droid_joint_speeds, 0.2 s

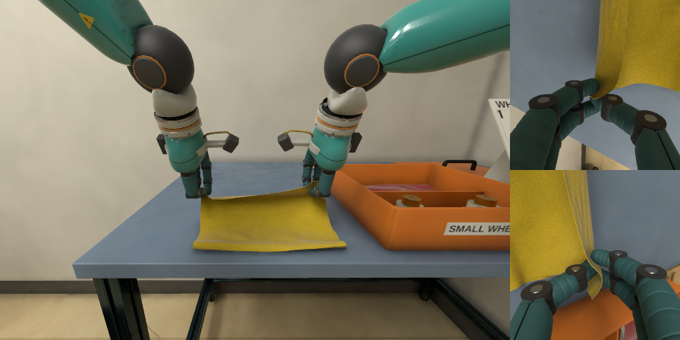R joints 94 51 -88 101 64 -67 78, 565 -120 80, 48 0 -88, 88 0 48, 0, tips 0 -5 144, 12 4 146, -12 4 146. L joints 122 41 -126 100 -103 40 -88, 561 110 78, 48 0 -88, -88 -1 -48, 0, tips 0 4 145, 12 -3 148, -12 -1 146. Torso joints 482. Base. Head 0 16. Camera 202 0 225, 96 0 -28, 0 -100 0

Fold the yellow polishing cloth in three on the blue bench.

[-0.01, -0.01, 0.00, -0.02, 0.00, 0.01, -0.01, 1.00, 0.000, 0.000, 0.000, 0.000, 0.000, 0.000, 0.000, 0.000, 0.000, -0.02, -0.01, 0.00, -0.02, -0.01, -0.01, 0.00, 1.00, 0.000, 0.000, 0.000, 0.000, 0.000, 0.000, 0.000, 0.000, 0.000, 0.000, 0.000, 0.000, 0.00, 0.00, 0.00]
